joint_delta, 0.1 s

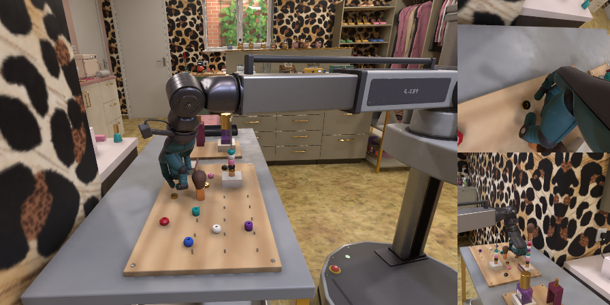R joints -6 92 253 -20 -86 74, 811 34 19, -11 25 -96, 36 -89 -28, 10, tips 17 27 105, 18 68 106, 6 37 87, -9 31 79, -18 32 70. Torso joints 525. Base. Camera 808 599 316, -20 -91 -35, -98 22 -2

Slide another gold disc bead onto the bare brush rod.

R498487503499511506499t500501500i500500500m500500499r500500499l500500501
